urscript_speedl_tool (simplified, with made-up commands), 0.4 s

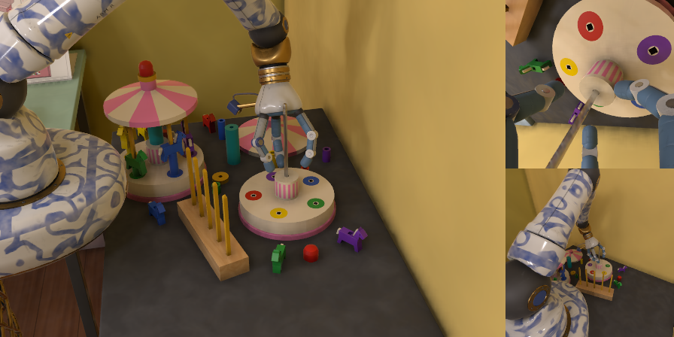R 33 650 1015, 9 88 -46, 76 24 60, 59, tips 0 -38 147, 32 18 147, -32 19 147. Base. Camera 759, -2 55 84, 100 4 0

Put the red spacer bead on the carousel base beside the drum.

speedl(in_tool([-0.074, -0.042, -0.167, -0.01, 0.01, 0.01]), a=5)
rq_move(180)
set_thumb([0.000, 0.021, -0.001])
set_index([-0.017, -0.010, -0.001])
set_middle([0.018, -0.011, -0.001])
set_base([0.000, 0.000, 0.000])
